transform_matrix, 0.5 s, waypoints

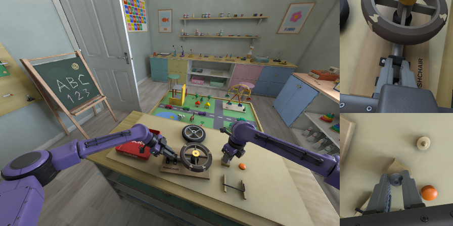R 453 -324 51, 0 0 -100, 45 -89 0, 22. L 483 -33 67, -14 -72 -68, -98 20 -1, 15. Base. Camera 135 -5 601, 80 -4 -60, -5 -100 0
right matrix: 0.893 0.449 0.002 0.453 0.449 -0.893 0.003 -0.324 0.003 -0.002 -1.000 0.051; gripper: 0.022
left matrix: -0.146 -0.979 -0.141 0.483 -0.668 0.202 -0.716 -0.033 0.730 -0.010 -0.684 0.067; gripper: 0.015
base: 0.000 0.000 0.000

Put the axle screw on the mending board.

right matrix: 0.893 0.450 0.002 0.454 0.450 -0.893 0.003 -0.324 0.003 -0.002 -1.000 0.038; gripper: 0.000
left matrix: -0.145 -0.978 -0.148 0.482 -0.679 0.207 -0.704 -0.033 0.719 -0.001 -0.695 0.056; gripper: 0.014
